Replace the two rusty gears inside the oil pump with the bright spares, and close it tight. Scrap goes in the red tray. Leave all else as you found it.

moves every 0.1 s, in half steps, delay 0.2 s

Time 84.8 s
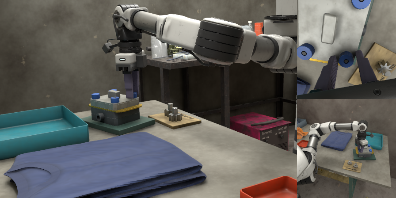C513 R487560530500600500545500589033e537516457

R500500500500612500500e502492501
R500500500500610500500
R500500500499610502500
R500500500499612502500e499498502
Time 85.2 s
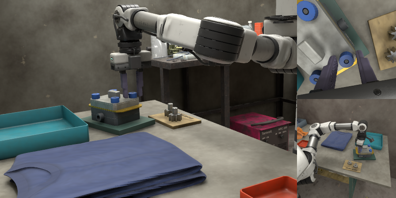C513 R487560530500600500596500528033e538515457

R500500500498612499500e502486501
R500500500498610499500
R500500500500610500500e497510501
R500500500499604502500e502492501
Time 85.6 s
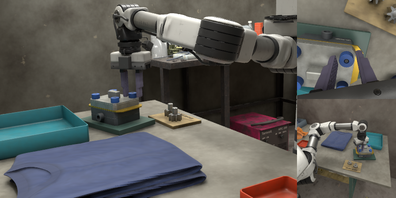C513 R487559530500600500585500448033e538515457

R500500500499566502500
R500500500e503492499
Re503494499
R500500500500500500466
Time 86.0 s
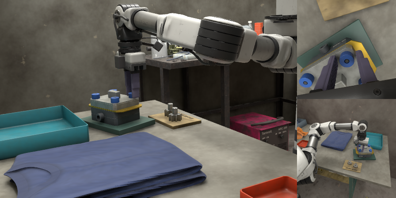C513 R487560531500600500541500409033e538515457

hold
R500500500
hold
hold
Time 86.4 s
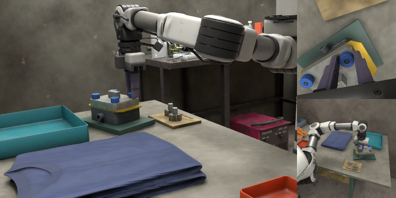C513 R487560530500600500541500409024e538514457

hold
R500500500500492500500
R500500500500454500500
R499500502501412498500
R499500502501394498500
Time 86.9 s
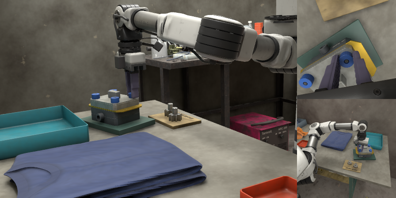C513 R487560530500600500543500410023e538514457

R499500502502390501500
R500500500502390501500
R500500500502390501500
R500500500502388501500
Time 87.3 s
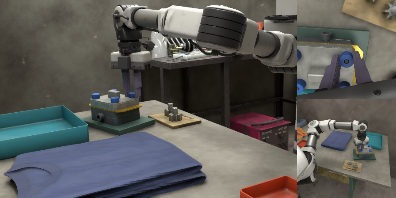C513 R487560530500600500592500460023e539509457

R500500500502388501500e506484502
R500500500502390501500e502496501
R500500500503390499500
R500500500503388499500e497506501
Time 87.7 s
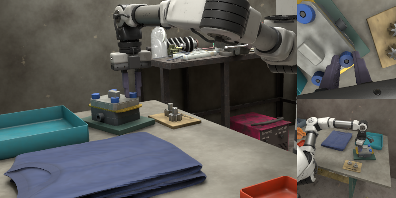C513 R487560530500600500591500541023e541503458

R500500500501388498500
R502500501501390498500e498506499
R502500501500390500500e499506497
R501500503502388501500
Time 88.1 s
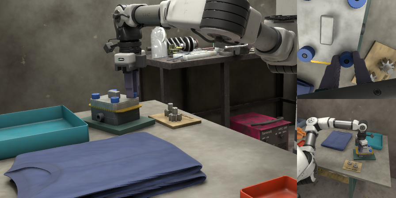C513 R487560530500600500532500595023e541502458

R501500503503388499500e500500500
R501500503503390499500e499506497
R501500503503390499500e498510496
R501500503503390499500e499506497
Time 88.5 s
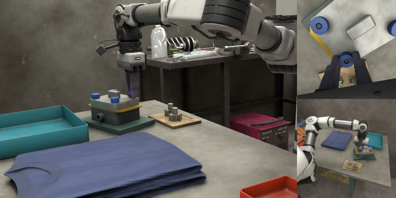C513 R487559530500600499452501588023e541502459

R501500503503390499500
R501500503502388501500e508476505
R501500503502396501511
R501500503502436501500
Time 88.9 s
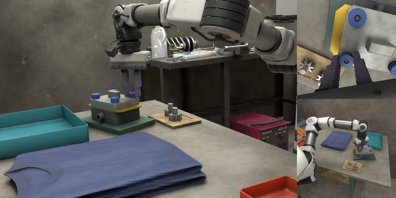C513 R487559530500600500403500525023e542501459

R501500503500476500500
hold
hold
hold
